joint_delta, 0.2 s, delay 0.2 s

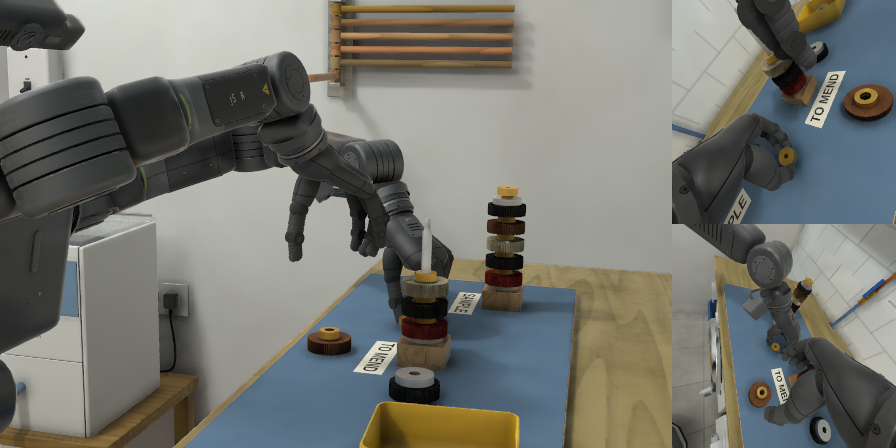R joints 122 12 -88 90 96 -61 36, 473 128 1012, -9 8 -99, 65 76 0, 76, tips 15 1 124, 21 92 125, 4 92 125, -12 92 122, -27 94 108. L joints 123 60 -111 102 98 -50 4, 554 246 897, 0 0 -100, -81 59 0, 21, tips 14 -28 124, 23 -64 125, 6 -64 125, -10 -43 56, -22 -42 51. Torso joints 172. Camera 766 -897 1233, -26 95 -18, 96 27 1

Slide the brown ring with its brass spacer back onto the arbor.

R446501444545426561499500t500500500i500501500m500500500r500500500l500500500 L500500499501499501501484t503485496i499511497m500504498r500500500l501501500
